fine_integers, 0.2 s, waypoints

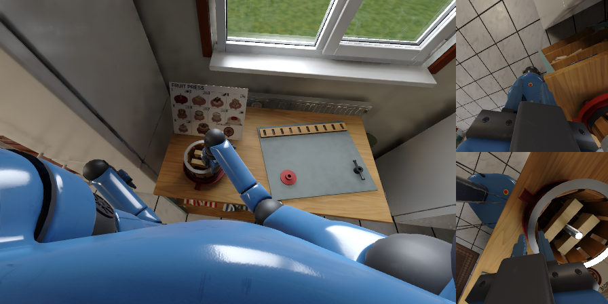R 411 125 143, -11 11 -99, 74 67 -1, 26. L 268 484 125, -1 0 -100, 82 -57 -1, 36. Base. Camera 95 8 910, 47 6 -88, 12 -99 0
41058,12474,14297,-12144,-27324,-840,2601,26811,48386,12453,-27813,-14492,117,3551,0,0,0

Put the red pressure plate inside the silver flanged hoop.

40971,12470,14669,-12145,-27330,-864,2601,26811,48379,12465,-27813,-14492,116,3551,-1,3,0
